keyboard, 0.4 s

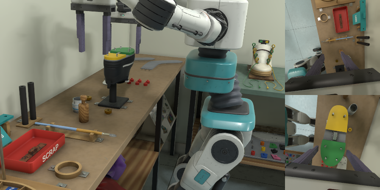R -75 268 1400, 0 100 0, -97 0 26, 120. L -147 193 997, 0 100 0, -96 0 28, 70. Base. Camera 485, 1 32 95, 100 -4 0

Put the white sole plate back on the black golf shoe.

R> r26 w3
